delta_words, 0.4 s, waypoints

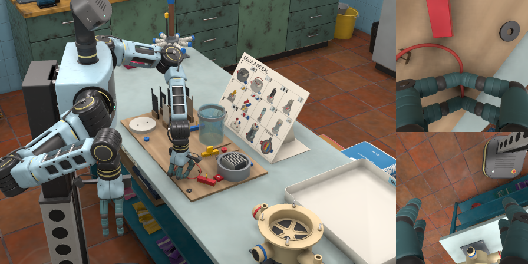R -223 930 1062, 0 100 0, -10 0 100, 112, tips 19 -66 131, 19 66 131, -19 66 131, -19 -66 131. L -63 1235 1625, 0 100 0, -53 0 -85, 0, tips 19 3 109, 19 -7 109, -19 -5 109, -19 5 109. Base. Camera 1248, 0 53 85, 100 0 0

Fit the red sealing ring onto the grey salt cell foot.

R right 0 tipaway 0t500500500i500500500m500500500r500500500 L right 7 up 68 away 1 cw 1 open 1t500485485i500521478m500521478r500479478 B500500500
